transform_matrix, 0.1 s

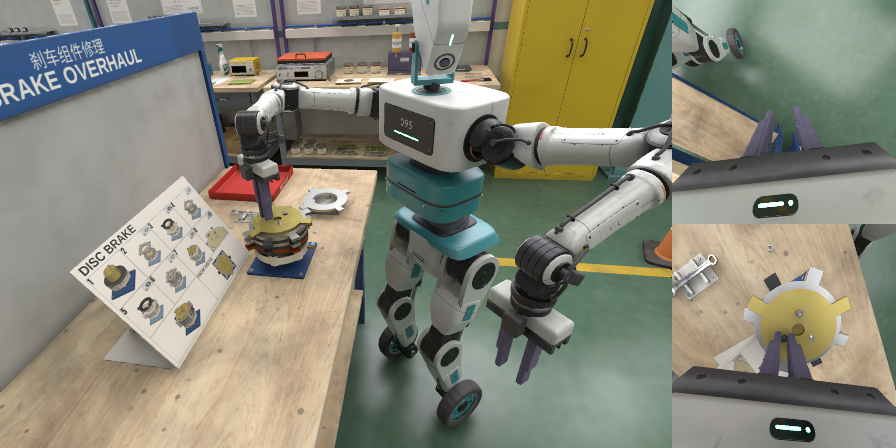R 521 -142 159, 0 0 -100, -19 98 0, 12. L 299 521 68, -1 0 -100, 0 100 0, 36. Base. Camera 792 772 707, -40 -74 -54, -86 50 -6
right matrix: -0.981 -0.192 -0.002 0.521 -0.192 0.981 0.004 -0.142 0.001 0.005 -1.000 0.159; gripper: 0.012
left matrix: -1.000 0.001 -0.008 0.299 0.001 1.000 0.005 0.521 0.008 0.005 -1.000 0.068; gripper: 0.036
base: 0.000 0.000 0.000

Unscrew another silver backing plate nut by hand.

right matrix: -0.882 -0.470 -0.003 0.521 -0.470 0.882 0.004 -0.142 0.001 0.005 -1.000 0.159; gripper: 0.027
left matrix: -1.000 0.001 -0.008 0.299 0.001 1.000 0.005 0.520 0.008 0.005 -1.000 0.068
